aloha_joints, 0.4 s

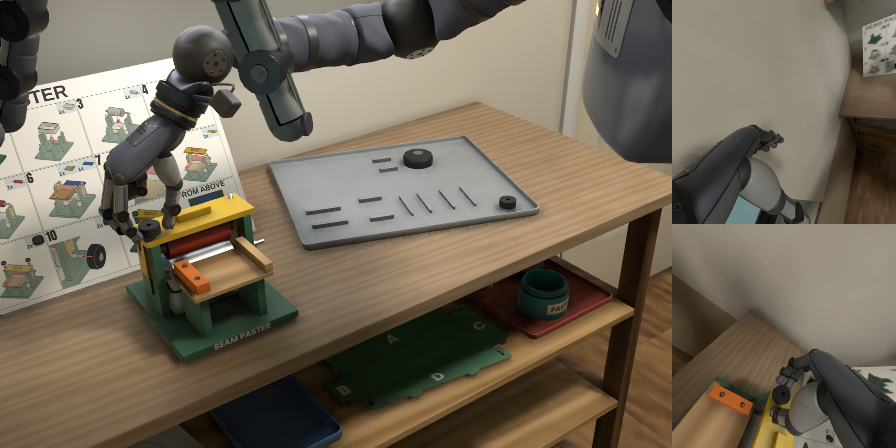R joints 53 26 -58 78 52 -58 4, 635 -86 152, 0 -1 -100, 79 62 -1, 29, tips 15 25 124, 24 68 125, 6 69 125, -10 41 63, -21 40 56. L joints 10 83 36 112 88 -101 18, 397 463 515, 0 0 -100, -100 0 0, 96, tips 15 12 123, 21 -106 124, 4 -106 125, -13 -107 122, -28 -104 102. Torso joints 811. Base. Camera 282 738 619, 12 -87 -48, -99 -12 -4
[0.178, 1.446, 0.633, 1.955, 1.527, -1.762, 0.315, 1.00, 0.015, 0.012, 0.123, 0.021, -0.106, 0.124, 0.004, -0.106, 0.125, -0.013, -0.107, 0.122, -0.028, -0.104, 0.102, 0.918, 0.446, -1.013, 1.360, 0.908, -1.012, 0.061, 0.30, 0.015, 0.025, 0.124, 0.024, 0.068, 0.125, 0.006, 0.069, 0.125, -0.010, 0.041, 0.063, -0.021, 0.040, 0.056, 0.811, 0.000, 0.000, 0.000]

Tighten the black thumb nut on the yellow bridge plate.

[0.177, 1.443, 0.633, 1.955, 1.525, -1.763, 0.313, 1.00, 0.015, 0.012, 0.123, 0.021, -0.106, 0.124, 0.004, -0.106, 0.125, -0.013, -0.107, 0.122, -0.028, -0.104, 0.102, 1.050, 0.341, -1.016, 0.959, 1.500, -1.175, -1.002, 0.29, 0.015, 0.025, 0.124, 0.024, 0.068, 0.125, 0.006, 0.069, 0.125, -0.010, 0.041, 0.065, -0.021, 0.038, 0.059, 0.811, 0.000, 0.000, 0.000]
